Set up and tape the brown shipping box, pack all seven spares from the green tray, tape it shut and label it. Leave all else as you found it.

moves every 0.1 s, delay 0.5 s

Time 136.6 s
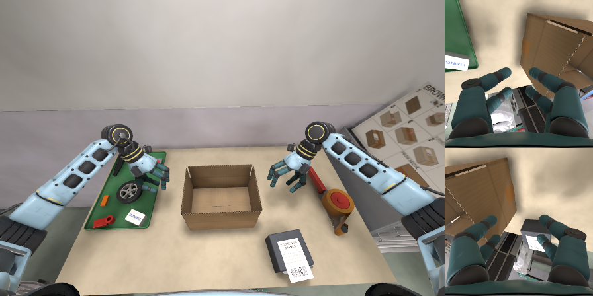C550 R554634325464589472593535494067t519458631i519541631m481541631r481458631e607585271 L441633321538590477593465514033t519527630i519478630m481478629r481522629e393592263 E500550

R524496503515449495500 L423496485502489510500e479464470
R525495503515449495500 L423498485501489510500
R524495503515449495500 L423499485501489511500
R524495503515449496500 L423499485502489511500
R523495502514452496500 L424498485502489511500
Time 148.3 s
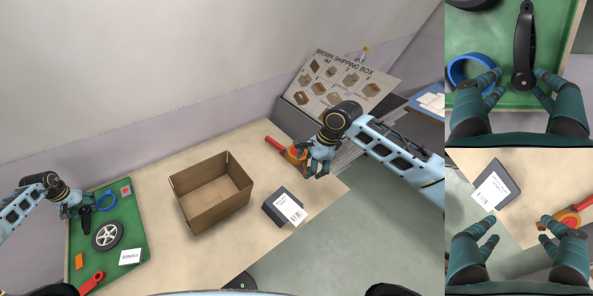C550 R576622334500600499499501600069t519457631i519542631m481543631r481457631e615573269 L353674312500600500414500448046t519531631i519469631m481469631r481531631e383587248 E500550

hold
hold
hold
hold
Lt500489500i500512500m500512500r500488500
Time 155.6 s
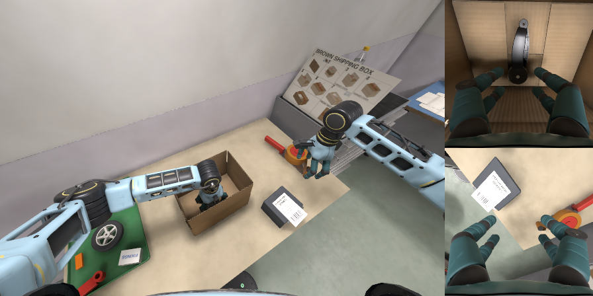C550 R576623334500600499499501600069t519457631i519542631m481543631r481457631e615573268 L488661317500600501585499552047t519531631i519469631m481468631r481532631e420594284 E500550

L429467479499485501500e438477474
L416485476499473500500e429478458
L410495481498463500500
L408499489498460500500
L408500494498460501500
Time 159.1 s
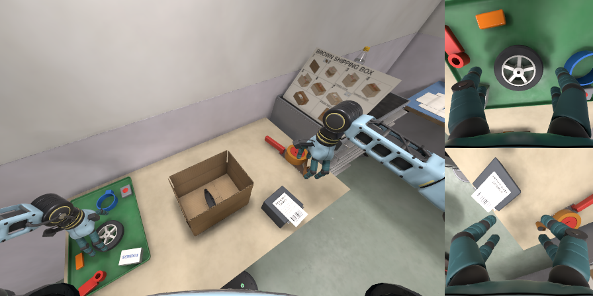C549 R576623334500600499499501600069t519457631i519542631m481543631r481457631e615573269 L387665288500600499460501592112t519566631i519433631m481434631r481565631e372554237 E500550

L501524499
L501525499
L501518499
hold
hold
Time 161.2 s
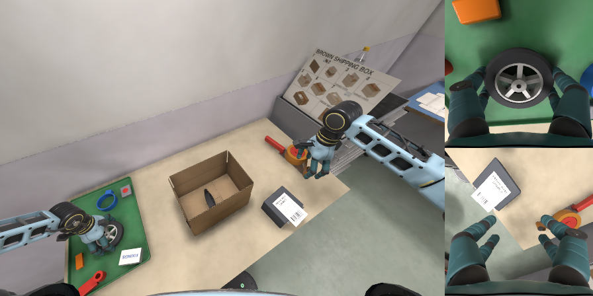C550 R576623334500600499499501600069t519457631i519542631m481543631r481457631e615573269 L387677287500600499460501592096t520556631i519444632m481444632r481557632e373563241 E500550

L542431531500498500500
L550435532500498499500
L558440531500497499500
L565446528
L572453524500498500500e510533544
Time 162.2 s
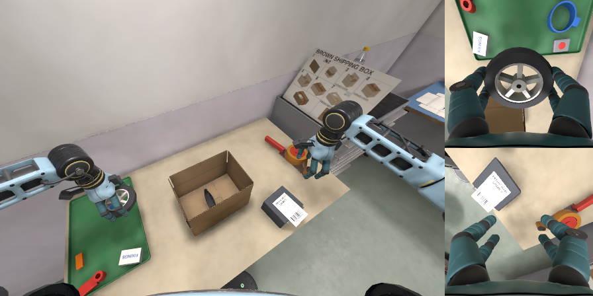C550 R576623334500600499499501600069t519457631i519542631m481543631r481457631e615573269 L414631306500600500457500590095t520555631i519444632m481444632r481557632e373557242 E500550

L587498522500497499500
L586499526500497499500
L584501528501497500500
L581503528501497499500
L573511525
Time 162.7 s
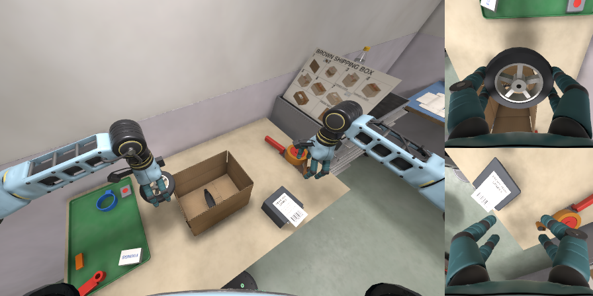C550 R576623334500600499499501600069t519457631i519542631m481543631r481457631e615573268 L450622313499600500452500588095t520555631i519444632m481444632r481557632e384572268 E500550

L561523521
L544538516t498465500i501553496m501554495r501446495
L525553512i501553496m501554495r501446495
L511564509502500499500i501553496m501554495r501446495
L504569507i501553496m501554495r501446495
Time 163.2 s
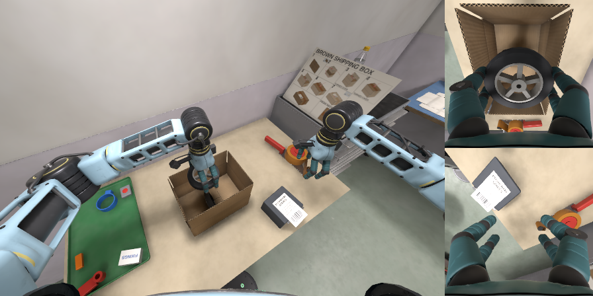C550 R576623334500600499499501600069t519457631i519542631m481543631r481457631e615573268 L486622325499600499448501586095t520555631i519444632m481444632r481557632e415580291 E500550

L502568505i501553496m501554495r501446495
L502566504i501553496m501554495r501446495
L500560503i501553496m501554495r501446495
L498553501i501553496m501554495r501446495
L497543500i502553496m501554495r501446495
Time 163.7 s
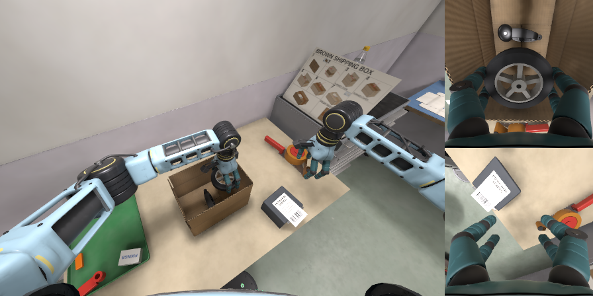C550 R575623334500600499499501600069t519457631i519542631m481543631r481457631e614573268 L501642332499600499448501585096t519556631i519444632m481444632r481557632e434584294 E500550

L497534499i502553496m502554495r502446495
L497523499i502553496m502554495r502446495
Li502553496m502554495r502446495
Li502553496m502554495r502446495
Li502553496m502554495r502446495
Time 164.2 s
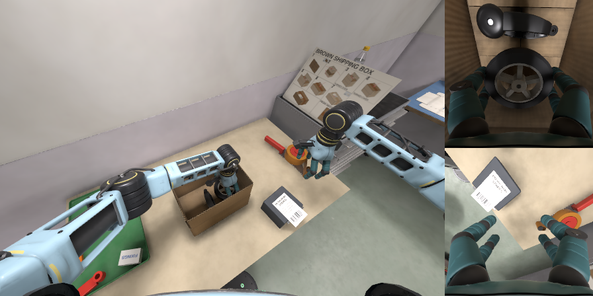C550 R575623334500600499499501600069t519457631i519542631m481543631r481457631e614573268 L503668333499600499448501585096t519556631i519444632m481444632r481557632e443592290 E500550

Li502553496m502554495r502446495
Li502553496m502554495r502446495
Li502553496m502554495r502446495
Li502553496m502554495r502446495
L498499500i502553496m502554495r502446495
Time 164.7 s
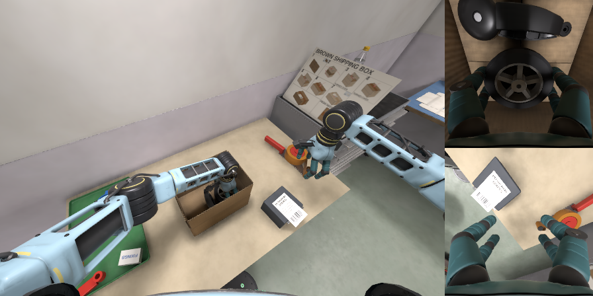C550 R575623334500600499499501600069t519457631i519542631m481543631r481457631e614573268 L502676333500600500448500585096t519556631i519444632m481444632r481557632e447594288 E500550

L497499500i502552496m502554495r502446495
Lt499464500i502552496m502554495r502446495
Li502552496m502554495r502446495
Li502552496m502554495r502446495
Li502553496m502554495r502446495
Li502553496m502554495r502446495
Lt499473502i502540500m502541500r502459500
Lt499491501i501514502m501514502r501486502
Lt500501500i500499500m500499500r500501500
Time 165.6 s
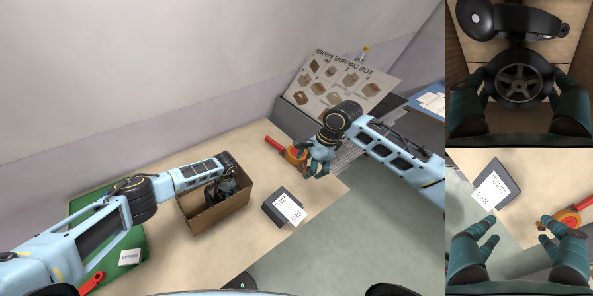C550 R575623334500600499499501600069t519457631i519542631m481543631r481457631e614573268 L502676334500600500448500585097t519556631i519443632m481443632r481557632e446594288 E500550

Lt500503500i500497500m500497500r500503500
Lt500505501i500496501m500496501r500505501
Lt500509500i500494500m500494500r500506500
Lt499508499i500494499m500494499r500506499
Lt499504499i500496499m500496499r500503499
L499498499
L499487499
L498472498
L494452496
L491437493
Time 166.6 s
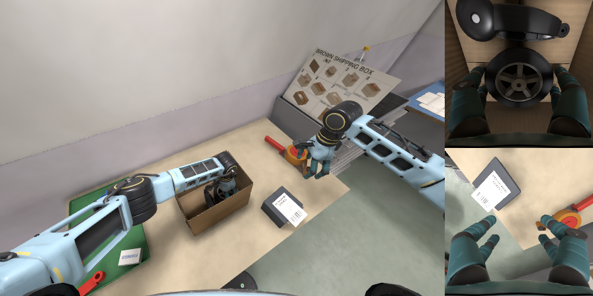C550 R575623334500600499499501600069t519457631i519542631m481543631r481457631e614573268 L502676334500600500448500585112t519566631i519436632m481436632r481565632e446594288 E500550

L491425492
L494419493
L497415494
L498419494
L498443495
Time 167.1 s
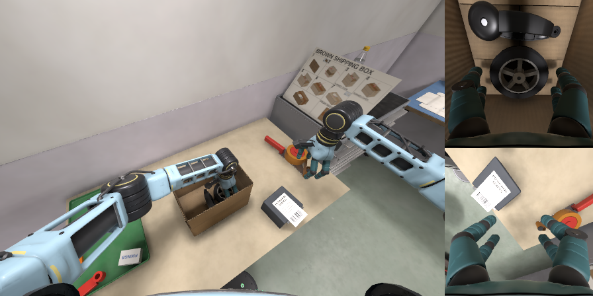C550 R575623334500600499499501600069t519457631i519542631m481543631r481457631e614573268 L501668333500600500448500585112t519566631i519434631m481434631r481566631e441592290 E500550

hold
L499490498
L499497499
hold
hold
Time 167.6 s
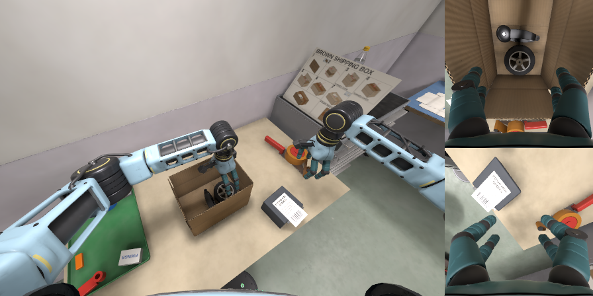C550 R576623334500600499499501600069t519457631i519542631m481543631r481457631e615573268 L499634331500600501448499585112t519566631i519434631m481434631r481566631e431582295 E500550

L478489484t500487500i500512500m500512500r500488500
L457480469500501500500
L439481457500505500500t500488500m500511500r500489500e433492483
L432489452499508500500t500489500i500509499m500510499r500490499
L428497454499511501500t500488500i500510499m500511499r500490499
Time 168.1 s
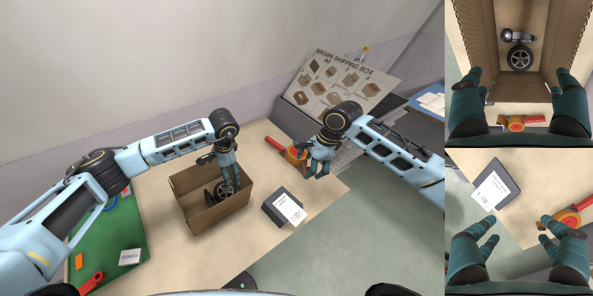C550 R576623334500600499499501600069t519457631i519542631m481543631r481457631e615573268 L499627330500600500448500585112t519566631i519434631m481434631r481566631e431580296 E500550

L426500460498512501500t500488500i500510500m500511500r500490500
L423500479498513501500t500489500i500511500m500512500r500489500
L420501496498514501500t500495500i500511500m500505500r500490500
L418502505499513501500t500496500i500504500m500505500r500496500
L419505503499512501500i500505500m500505500r500496500
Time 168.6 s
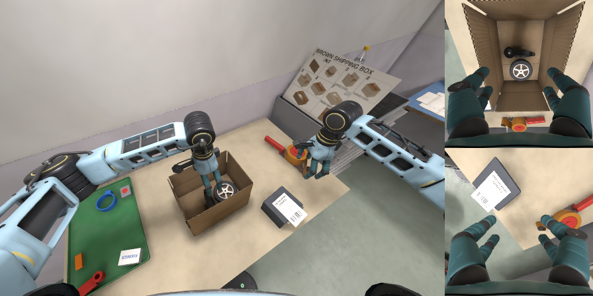C550 R575623334500600499499501600069t519457631i519542631m481543631r481457631e615573268 L483621319501600502452499587088t519551631i519446632m481447632r481553632e411578291 E500550

L431518483500509501500t500496500i500504500m500505500r500495500
L446532463500507501500t500489498i500516498m500516498r500483498
L457542448500505501500t500497499i500505499m500505499r500495499
L462545443500505501500t500503500i500498500m500498500r500503500
L467546440500505501500
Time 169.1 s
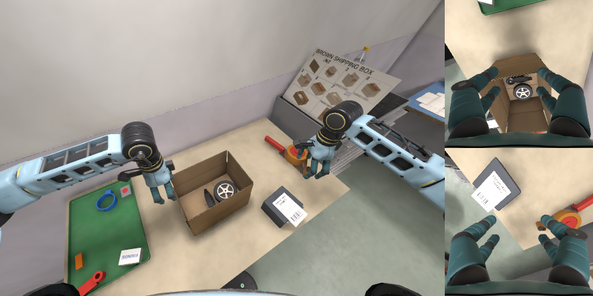C550 R576623334500600499499501600069t519457631i519542631m481543631r481457631e615573268 L450622311501600500469500595060t519537631i519461631m481460631r481539631e385571270 E500550

L471547439499505500500
L477548437499505500500i500498500r500502500
L483545439500505500500
L490531455
L496515475500502500500
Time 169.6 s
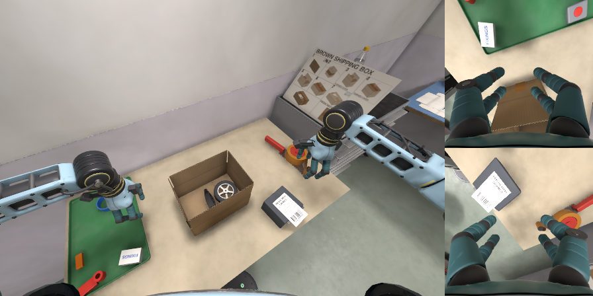C549 R576622334500600499499501600069t519457631i519542631m481543631r481457631e615573269 L426635297500600500480500598047t519532630i519469631m481469630r481531630e373559245 E500550

hold
hold
hold
hold
hold
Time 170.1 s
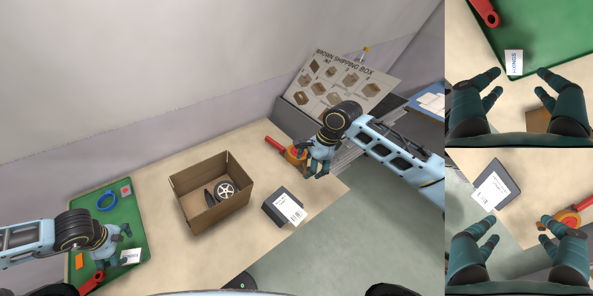C549 R576622334500600499499501600069t519457631i519542631m481543631r481457631e615573269 L417655272500600500487500599055t519536631i519464631m481464631r481536631e372551234 E500550

hold
L501500500
hold
hold
hold
hold
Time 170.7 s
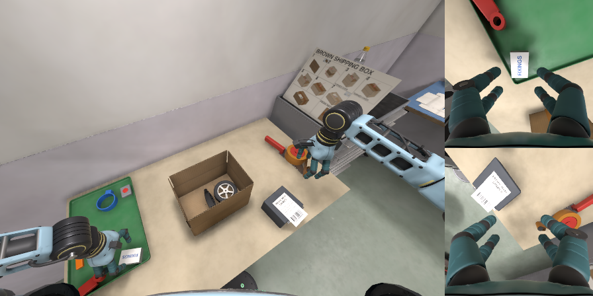C549 R576622334500600499499501600069t519457631i519542631m481543631r481457631e615573269 L416656270500600500487500599055t519536631i519464631m481464631r481536631e372550233 E500550

L499516499500498500500
L498532499500497500500
L498539499500497500500
L499536500500498500500
L500531499
L501526499
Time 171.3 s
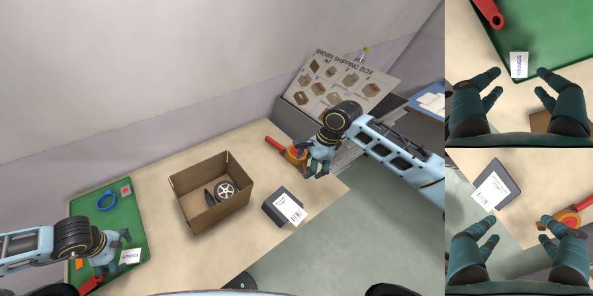C549 R576622334500600499499501600069t519457631i519542631m481543631r481457631e615573269 L417656270500600500487500599055t519536631i519464631m481464631r481536631e372551234 E500550

L501517499
hold
L500502499
hold
hold
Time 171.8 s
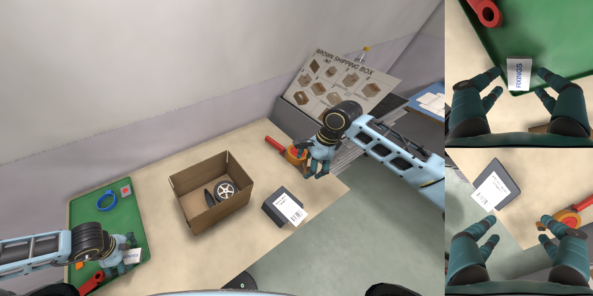C550 R576622334500600499499501600069t519457631i519542631m481543631r481457631e615573269 L416670270500600499484501599055t519536631i519464631m481464631r481536631e373561239 E500550

Lt500488500i500512500m500512500r500488500
hold
Lt500489500i500512500m500512500r500488500
Lt500493498i500513497m500512497r500488497
Lt500481493i500531489m500530489r500471489
Lt500470486i500545476m500544476r500457476
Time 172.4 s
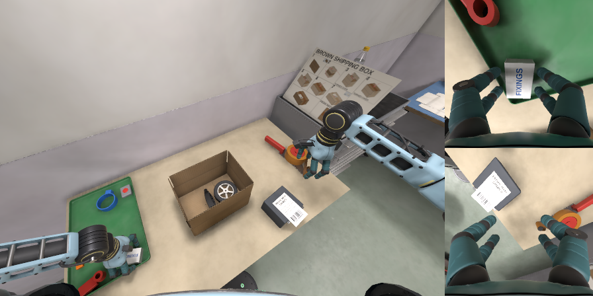C549 R576622334500600499499501600069t519457631i519542631m481543631r481457631e615573269 L416675270500600500484500599055t519536631i519464631m481464631r481536631e373564240 E500550

Lt500470486i500545475m500545475r500456476
Lt500471487
L500492499t500472488r500458477
L500478499i500545475
L502463509500506500500
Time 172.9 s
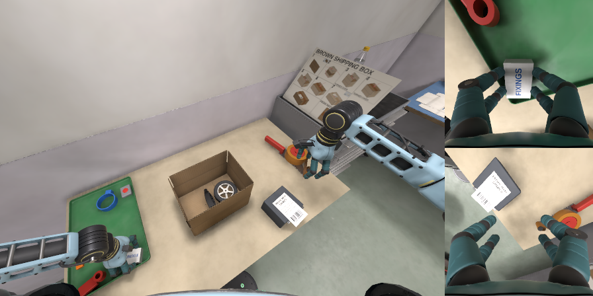C549 R576622334500600499499501600069t519457631i519542631m481543631r481457631e615573269 L416675270500600500484500599039t519527631i519472631m481472631r481527631e373564240 E500550

L506451525500518500500
L511444543500530500500
L514440555500538500500
L518439560500542500500
L523439562500543500500
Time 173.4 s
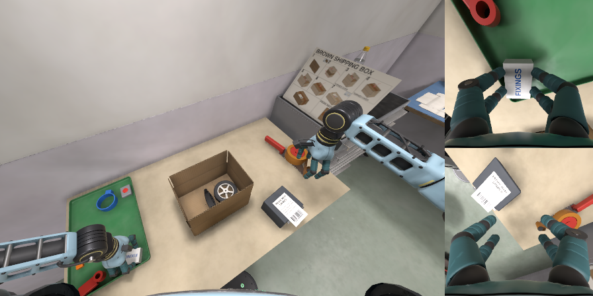C550 R576622334500600499499501600069t519457631i519542631m481543631r481457631e615573269 L416672270500600500484500599038t519526630i519472631m481472631r481526631e373562239 E500550

L529441559500544500500
L535444553500545500500e513520546
L542449542500549499500
L549455530500553500500
L553467516501557500500
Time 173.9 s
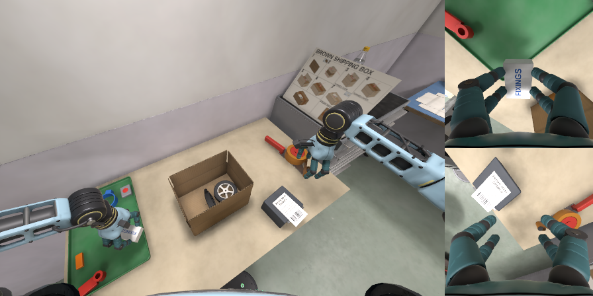C549 R576622334500600499499501600069t519457631i519542631m481543631r481457631e615573269 L420649288500600500525500597038t519526630i519472631m481472631r481526631e372558240 E500550

L552481505501558500500
L548492498500559499500
L543498494500558499500
L539499493500558499500
L536499494500558499500
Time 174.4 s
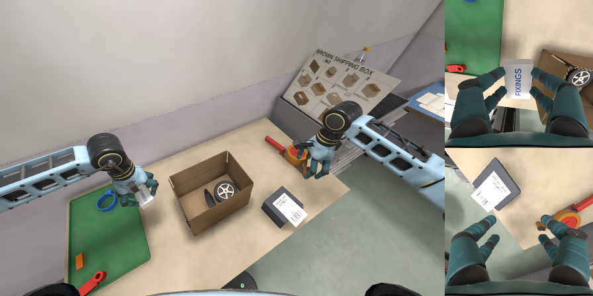C550 R576623334500600499499501600069t519457631i519542631m481543631r481457631e615573268 L435626309500600499581500558038t519526630i519472631m481472631r481526631e378566259 E500550

L534500497500558500500
L533501501500556500500
L536507509500545499500
L540517519500527499500
L532532520
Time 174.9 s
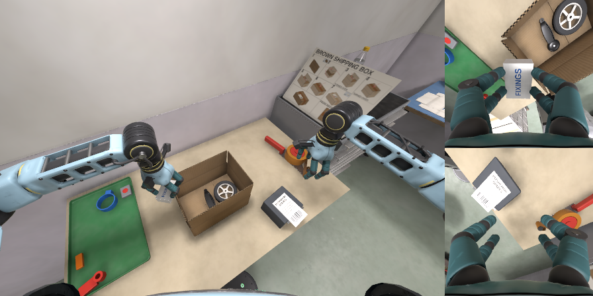C550 R576623334500600499499501600069t519457631i519542631m481543631r481457631e615573268 L456622310500600500597500474038t519526630i519472631m481472631r481526631e388572274 E500550

L514549512
L496561501
L485566494
L483566492
L484565494
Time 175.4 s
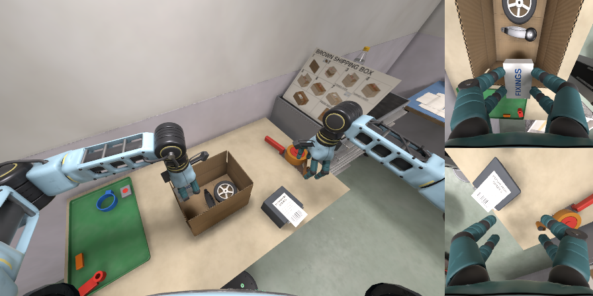C550 R576623334500600499499501600069t519457631i519542631m481543631r481457631e615573268 L471624313500600499555500416038t519526630i519472631m481472631r481526631e400575285 E500550

L489560495
L493553497
L497543497
L498533498
L498522498
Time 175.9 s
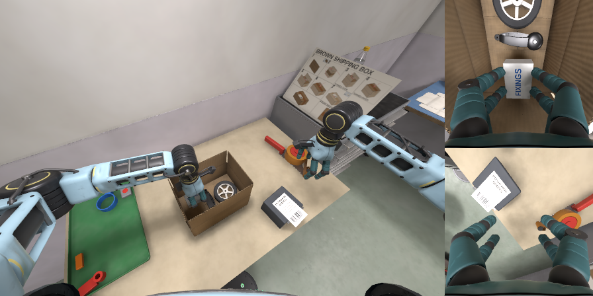C550 R576623334500600499499501600069t519457631i519542631m481543631r481457631e615573268 L472649315500600499552499415038t519526630i519472631m481472631r481526631e404583283 E500550

L498512499
hold
L499501499501500500500
hold
hold
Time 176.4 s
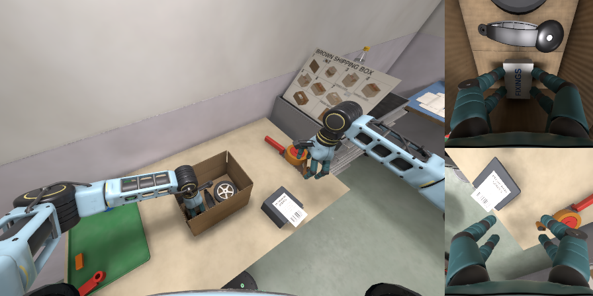C550 R576623334500600499499501600069t519457631i519542631m481543631r481457631e615573268 L470671314500600499552499415038t519526630i519472631m481472631r481526631e406590280 E500550

Lt500479493i500537483m500536483r500466485
Lt500493499i500514497m500513497r500488497
Lt500501500i500499500m500499500r500501500
Lt500503500i500497500m500497500r500503500
Lt500504500i500495500m500495500r500504500
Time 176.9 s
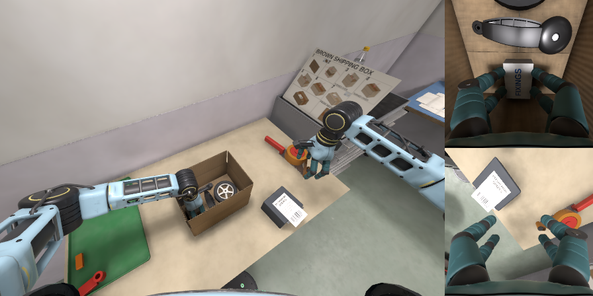C550 R576623334500600499499501600069t519457631i519542631m481543631r481457631e615573268 L470674314500600500552500415038t519526630i519472631m481472631r481526631e407591280 E500550

Lt500508500i500492500m500492500r500509500
Lt500508501i500494500m500494500
Lt500505501r500505500
Li500499499
hold
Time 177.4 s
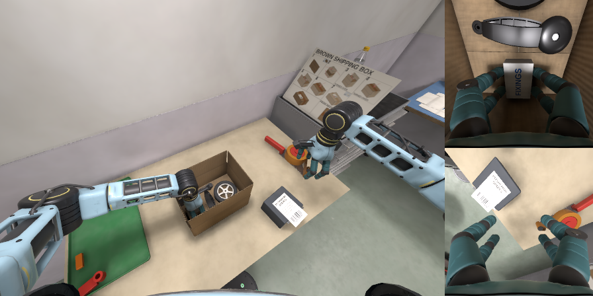C550 R576623334500600499499501600069t519457631i519542631m481543631r481457631e615573268 L470674314500600500552500415044t519529630i519469631m481469631r481529631e407591279 E500550

L500497499
L500487499
L500473500
L505455503i500500501
L510441505
L513429505
L514423504
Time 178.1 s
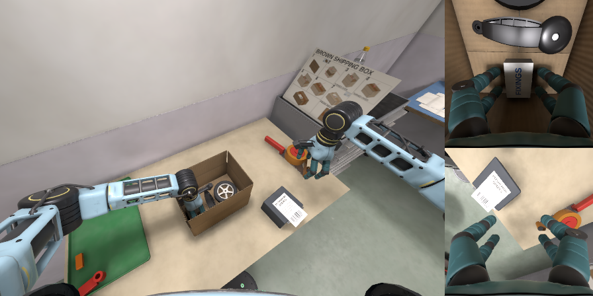C550 R576623334500600499499501600069t519457631i519542631m481543631r481457631e615573268 L470674314500600500552500415057t519537631i519463631m481463631r481536631e407591280 E500550

L512420503
L506422502
L480435502499499500500
L450453502499497500500
L426474502499492500500
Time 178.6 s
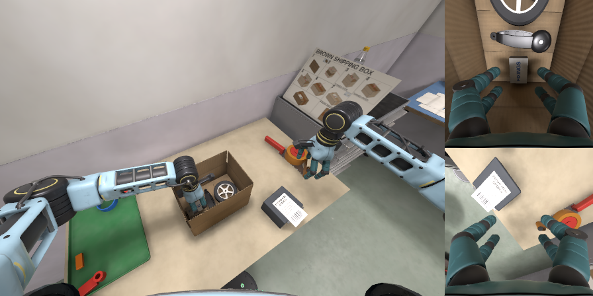C550 R576623334500600499499501600069t519457631i519542631m481543631r481457631e615573268 L473654315500600501553501415057t519537631i519463631m481463631r481536631e404585283 E500550

L414488503499488500500
L411496503499484500500
L410500503499483501500
L412502503500483501500
L413506503500483501500
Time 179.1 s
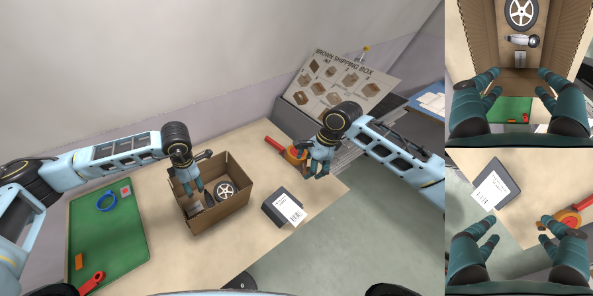C550 R575623334500600499499501600069t519457631i519542631m481543631r481457631e614573268 L469625317500600501554501416057t519537631i519463631m481463631r481536631e398574284 E500550

L415515503500483501500
L418525503500483501500
L421534503500484501500
L424541502500485501500
L427546502500486501500
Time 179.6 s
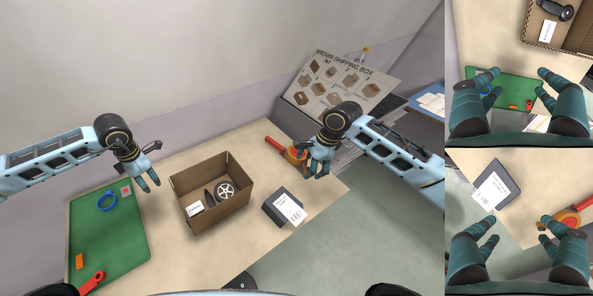C550 R576623334500600499499501600069t519457631i519542631m481543631r481457631e615573268 L432622318501600500570499429057t519537631i519463631m481463631r481536631e379565262 E500550

L430551502501487501500
L436558502501488501500
L446561501501489502500
L465546499501493502500
L484524499
